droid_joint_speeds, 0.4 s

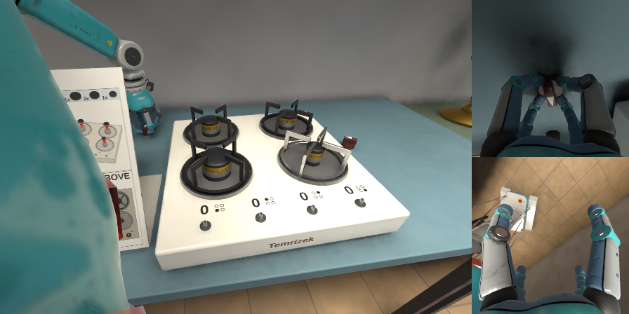R joints 91 103 -77 134 -70 86 -11, 304 -368 347, 1 1 -100, -49 -87 -1, 126, tips 0 -73 123, 72 0 123, 0 72 123, -72 0 123. L joints 4 86 -44 74 -82 51 -15, 258 683 15, -1 0 -100, 100 3 -1, 26, tips 0 20 121, 20 0 121, 0 -19 121, -20 0 121. Torso joints 533. Base. Head 52 38. Camera 129 68 340, 49 62 -61, 78 -62 0

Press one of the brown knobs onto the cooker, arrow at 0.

[0.00, 0.00, 0.00, 0.00, 0.00, 0.00, 0.00, 0.00, 0.000, 0.000, 0.000, 0.000, 0.000, 0.000, 0.000, 0.000, 0.000, 0.000, 0.000, 0.000, -0.14, 0.41, 0.14, 0.37, 0.22, 0.04, -0.25, 0.91, 0.000, 0.000, 0.000, 0.000, 0.000, 0.000, 0.000, 0.000, 0.000, 0.000, 0.000, 0.000, 0.000, 0.000, 0.000, 0.000, 0.00, 0.00]
